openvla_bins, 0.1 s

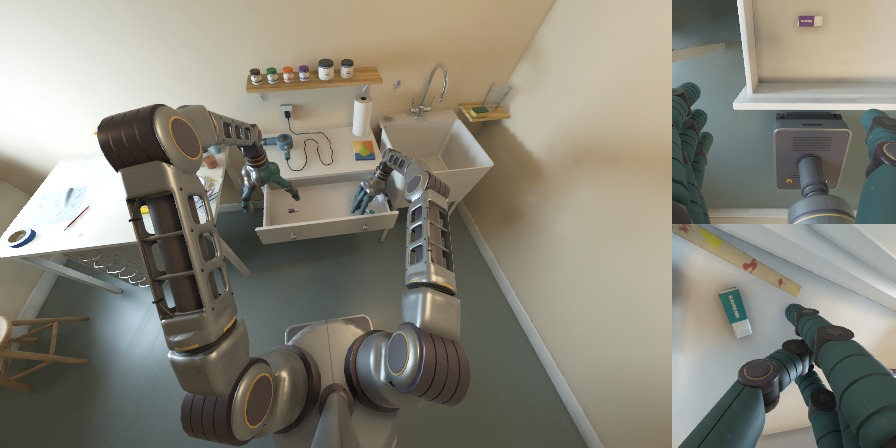R 155 -104 1346, -35 64 68, -80 18 -57, 0, tips 0 38 221, 37 14 249, 0 56 251, -37 15 249. L -309 -118 1075, 0 55 84, 99 -12 8, 202, tips 0 120 232, 37 -117 234, 0 -117 234, -37 -117 234. Camera 1117, 0 -55 -84

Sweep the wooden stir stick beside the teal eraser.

127 136 125 127 122 122 0 128 128 128 128 128 128 128 127 127 128 128 128 128 128 128 128 128 128 255 128 128 128 128 128 128 128 128 128 128 128 128
